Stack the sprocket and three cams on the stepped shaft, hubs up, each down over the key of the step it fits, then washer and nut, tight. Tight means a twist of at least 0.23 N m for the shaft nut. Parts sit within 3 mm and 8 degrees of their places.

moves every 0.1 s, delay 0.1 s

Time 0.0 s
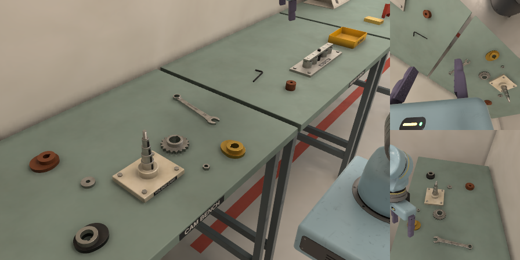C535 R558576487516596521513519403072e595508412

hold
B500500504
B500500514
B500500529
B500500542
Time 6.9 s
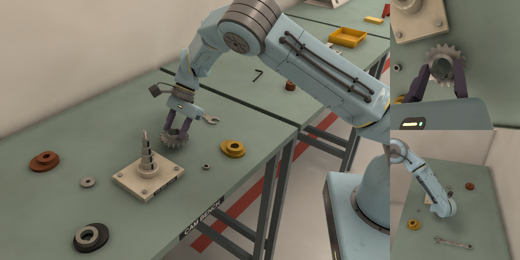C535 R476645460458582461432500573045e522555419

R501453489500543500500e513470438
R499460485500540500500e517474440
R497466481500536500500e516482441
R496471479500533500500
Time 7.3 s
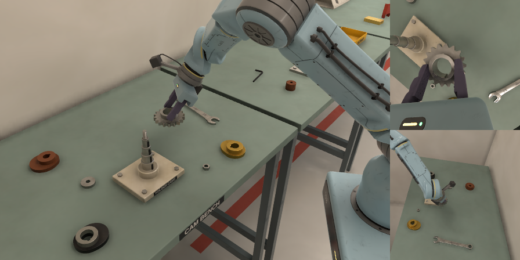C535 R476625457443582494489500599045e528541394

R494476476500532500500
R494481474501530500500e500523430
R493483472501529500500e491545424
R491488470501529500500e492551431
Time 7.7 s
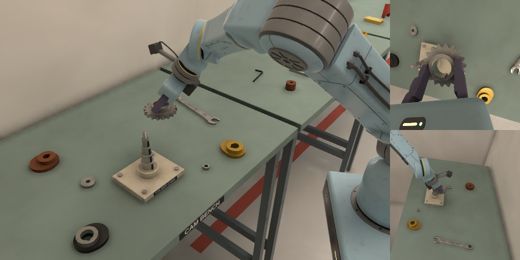C535 R475615447447582521537500593045e531543367

R491494470501528500500e497548445
R492498471500527500500e499546455
R494504476500523500500e496547466
R497510485500517500500e494541479
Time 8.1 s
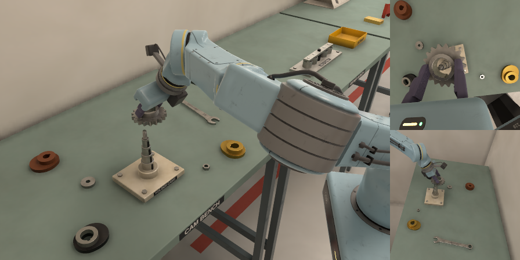C535 R471611434460582541572500570045e529564341

R499510493500510500500e496526489
Re499509496
hold
R500500500500500501500
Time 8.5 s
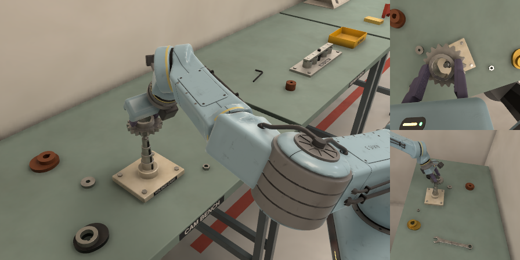C535 R471615430468582547582499557045e528576335

R500500500
hold
hold
hold
R500507498
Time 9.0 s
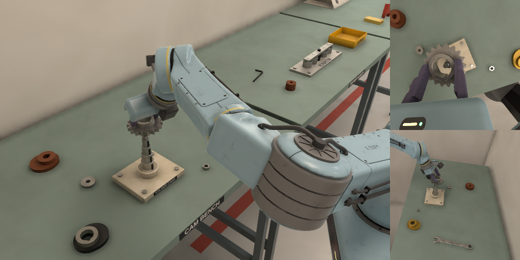C535 R470615430467582547582500557045e528576335

R499516497
R499525497
R500530499
R500533499
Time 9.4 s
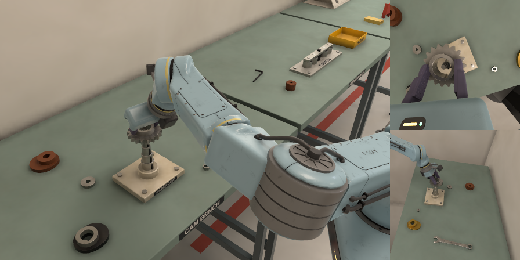C535 R470622429467582547582500557045e527581334

R500532500
R500527500
R501520500
R501513499
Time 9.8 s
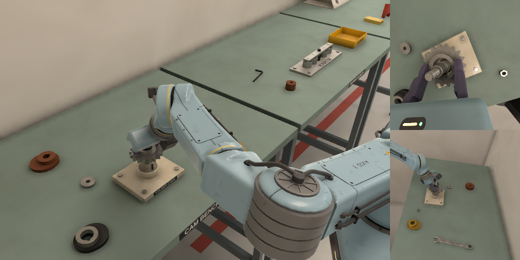C535 R470636429467582547582500557045e525590333

R500509499
R500507500500499500500
R500507500
R500509500
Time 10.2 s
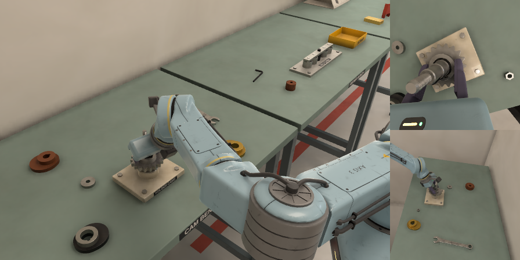C535 R470641429467582547582500557045e524593333

R500511500
R500507500
hold
R500500500
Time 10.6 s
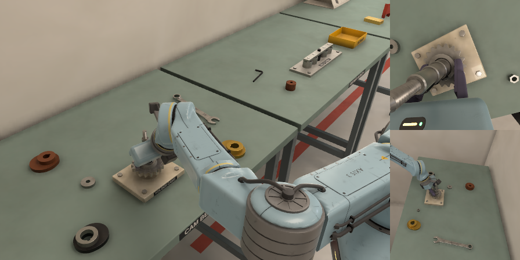C535 R470645429467582547582500558045e524595333

hold
R500501500500500500510
hold
hold
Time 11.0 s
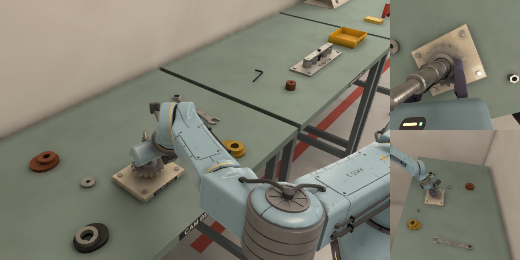C535 R470645429467582547582500558052e524595333

hold
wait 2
R500489501500500500505
R501475501
R501460501499497499500
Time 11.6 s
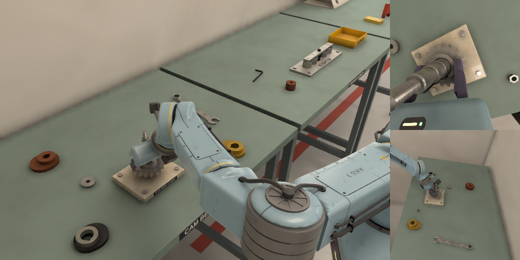C535 R470643429467582547582500558057e524594333

R499451499499493497500
R494447494498488496500e509452510
R488453485497483495500e512455510
R480466473497481495500
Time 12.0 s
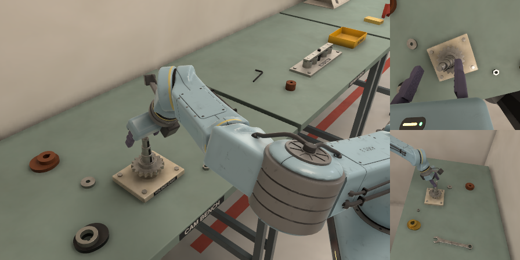C535 R469623428465584542575498566060e527577336

R474482462497480496500
R470501455498479497500
R469514455498479498500
R469524456498479499500
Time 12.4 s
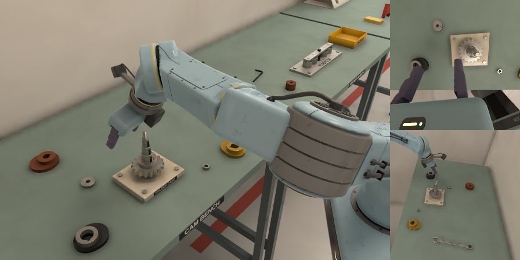C535 R459615413460587527552497586060e532566337

R470530457498478499500
R473534460498479500500e493513499
R475538462498479502500e491517499
R477542467499479502500
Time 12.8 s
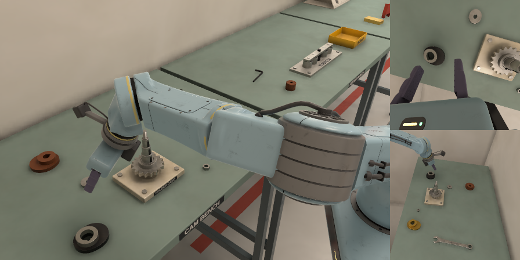C535 R446627394455589511522499598060e530569336

R481541474500481503500
R488535484499486503500
R494526492499491502500
R498514499500496501500
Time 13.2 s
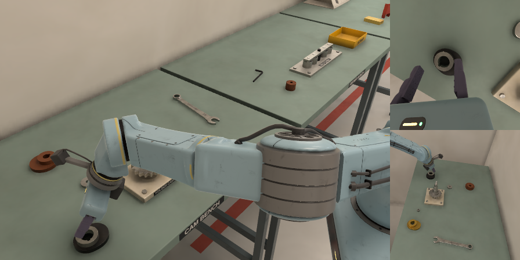C535 R438644382451587498495500600060e526576337

R500505500
hold
hold
R500506499500500500495
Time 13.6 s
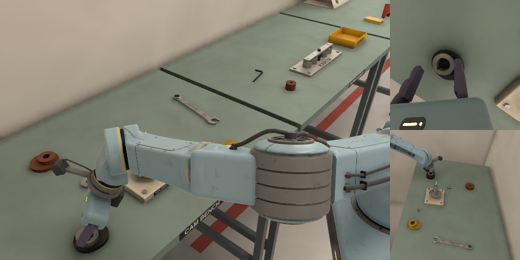C535 R438647382450587496491500600060e525578338

R500513498
R500514498
R500510498e499509497
R500507498e499507498
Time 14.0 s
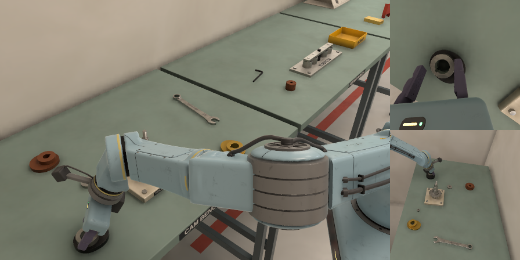C535 R438651381450587496491500600055e525580337

R500505499e499505499
R500503500
hold
hold
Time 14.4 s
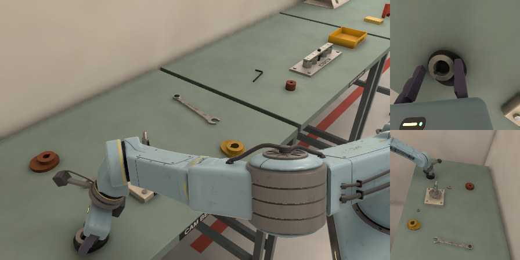C535 R438654381450587496491500600055e524583336

R500499500500500500460
R500499500500500500460
R500500500500500500460
R500500500500500500460
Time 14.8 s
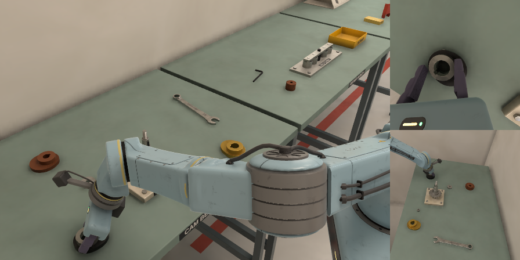C535 R438653381450587496491500600047e524583336

R500500500500500500490
R500500500500500500490
R500500500500500500490
hold
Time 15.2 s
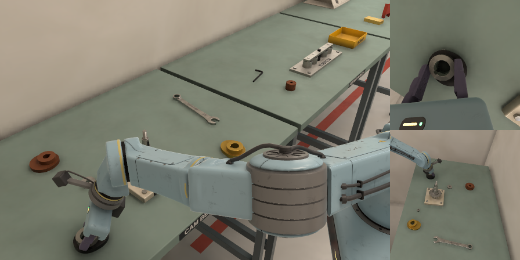C535 R438653381450587496491500600045e524583336

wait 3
R500489501500499500500
R500476502500497500500
R502460505499496500500
R505451510499494500500
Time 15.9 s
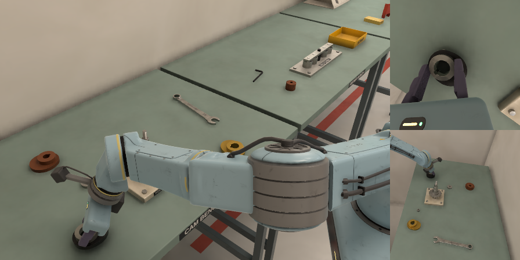C535 R438649381450587495489499599045e525579337

R509448518500493500500e507462517
R512450525500493500500e506464520
R515457532500493500500
R518461539500493500500
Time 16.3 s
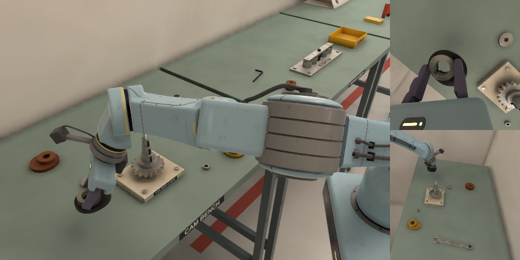C535 R441628388451587490479500598045e528563344

R521469543499493500500
R523475545499493500500
R524481548500493499500
R525487549500493499500e500482538
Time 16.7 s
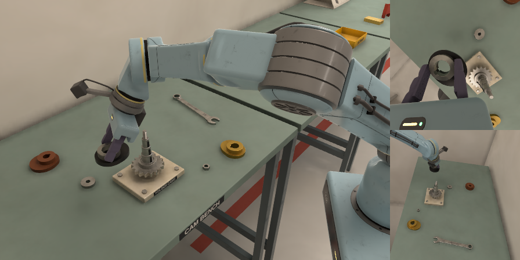C535 R450614406452586485469500595045e530548359

R524496547499494500500
R522503543499494500500
R515510530500495500500
R507513515500497500500
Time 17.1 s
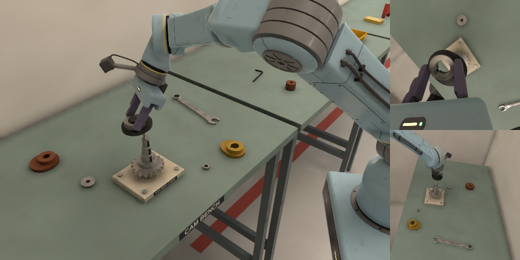C535 R460612426454587480460500592045e530542375

R502509505
R501503502
hold
hold
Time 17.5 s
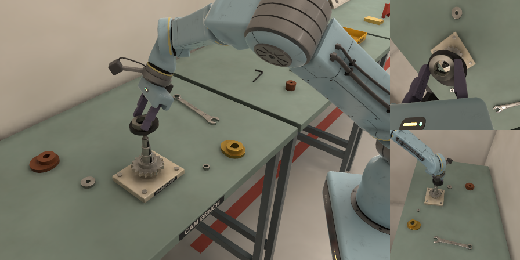C535 R462616430455587479457500590045e528543379

R502505498
R504512497
R503522497500501500500
R501530499
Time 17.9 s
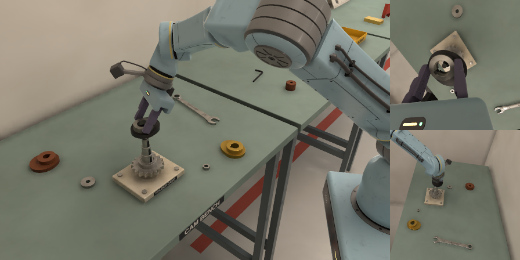C535 R462619430455587479457500590045e528543378

R500531500e487517500
R501526501e488516500
R501517500
R501510500
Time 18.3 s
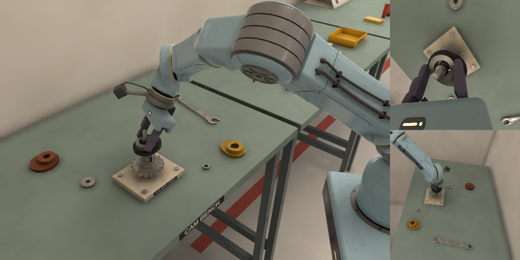C535 R462631429454587479458500591045e523550378

R500507500
R500507500
R500509500
R501510500
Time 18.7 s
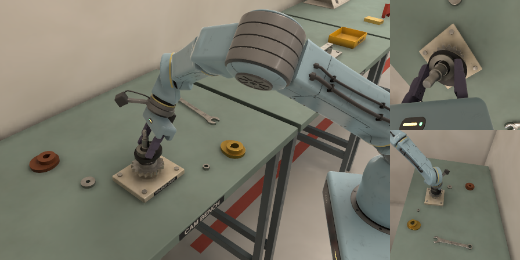C535 R462636429455587479458500591045e521553378

R500507500
R500502500
hold
hold
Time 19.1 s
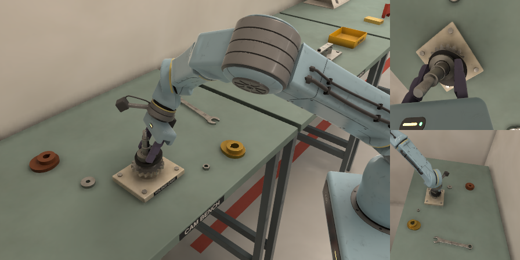C535 R462639429454587479458500591045e520554378

R500501500500500500510
hold
hold
hold
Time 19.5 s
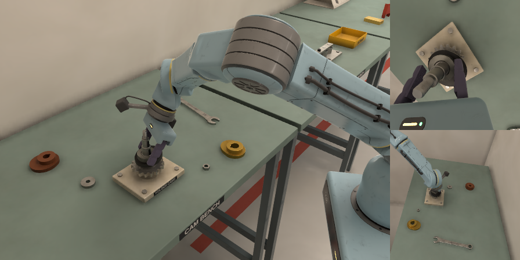C535 R462639429454586479458500591055e520554378

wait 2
R500491501500500499505
R502483503500502499500
R512481507499509497500
R525484512498516494500
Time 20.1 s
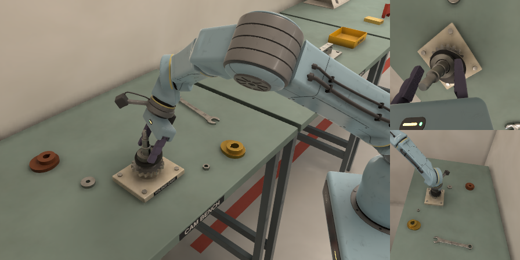C535 R463636430455587480459500591060e521552378

R540490518498522492500
R549495521499526491500e508494488
R553500522499528491500e505499487
R556504522500530492500e502501489
